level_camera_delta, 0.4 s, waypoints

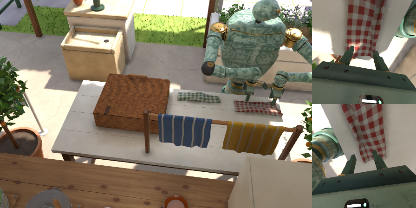R 613 1395 1370, 1 100 1, -14 1 -99, 50. L 777 1402 1337, 0 100 1, 13 -1 99, 57. Base. Camera 1474, 0 73 68, 100 0 0

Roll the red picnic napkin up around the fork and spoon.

R427468491496500501500 L475499481500500500503 B500500500
